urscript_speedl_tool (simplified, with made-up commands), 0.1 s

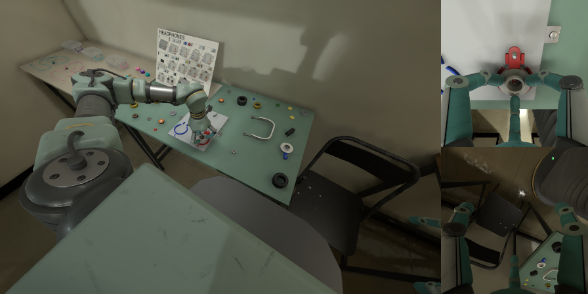R 466 390 -28, 0 100 0, -84 0 54, 142, tips 0 -82 147, 71 41 147, -71 41 147. L -91 561 439, 0 100 0, 100 0 1, 42, tips 0 29 133, 25 -14 132, -25 -14 133. Base. Head 33 55. Camera 585, 0 82 57, 100 0 0

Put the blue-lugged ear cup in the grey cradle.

right: speedl(in_tool([0.000, 0.000, 0.000, 0.00, 0.00, 0.00]), a=5)
right: rq_move(0)
right: set_thumb([0.000, 0.000, 0.000])
right: set_index([0.000, 0.000, 0.000])
right: set_middle([0.000, 0.000, 0.000])
left: speedl(in_tool([-0.012, -0.007, -0.077, 0.00, 0.00, 0.00]), a=5)
left: rq_move(180)
left: set_thumb([0.000, 0.000, 0.000])
left: set_index([0.000, 0.000, 0.000])
left: set_middle([0.000, 0.000, 0.000])
set_base([0.000, 0.000, 0.00])
set_head([0.00, 0.00])
